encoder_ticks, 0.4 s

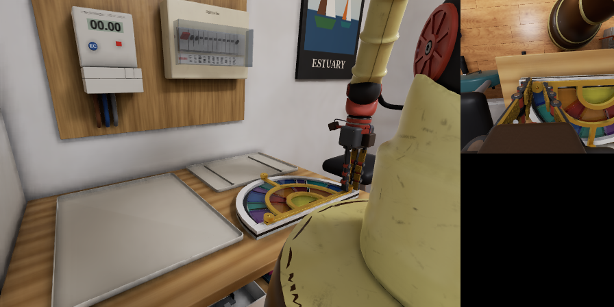R joints 71 20 40 88 0 31 131, 210 -514 55, 0 0 -100, 36 93 0, 23. Torso joints 292. Base. Camera 92 251 361, 57 -76 -30, -80 -60 0
2853,2277,2506,3055,2045,2401,3533,23,292,0,0,2048

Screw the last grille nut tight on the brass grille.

2853,2275,2508,3057,2045,2398,3921,38,292,0,0,2048
